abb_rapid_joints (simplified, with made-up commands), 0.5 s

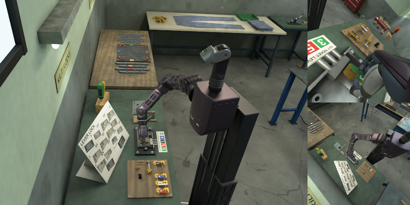R joints -10 66 -36 81 120 -45 -111, 248 -338 32, -1 3 -100, 21 98 2, 12, tips 14 22 91, 14 56 92, 5 37 57, -8 35 51, -18 34 46. Torso joints 928. Base. Camera 721 871 1270, -32 -75 -58, -94 34 7
MoveAbsJ [-9.7,65.8,-36.3,81.2,120.2,-45.0,-110.7], v10, fine, tool0;
g_MoveTo 12.0;
Set_thumb [14.0,21.7,90.5];
Set_index [14.3,56.0,92.0];
Set_middle [5.1,36.5,56.6];
Set_ring [-8.1,35.2,50.6];
Set_little [-17.5,33.5,45.9];
Set_torso [928.0];
Set_base [0.0,0.0,0.0];

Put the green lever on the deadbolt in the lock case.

MoveAbsJ [-8.2,63.8,-36.8,78.1,119.7,-47.1,-111.4], v30, fine, tool0;
g_MoveTo 9.5;
Set_thumb [13.5,22.7,89.6];
Set_index [14.7,53.0,90.9];
Set_middle [5.1,36.4,56.6];
Set_little [-17.2,33.5,46.0];
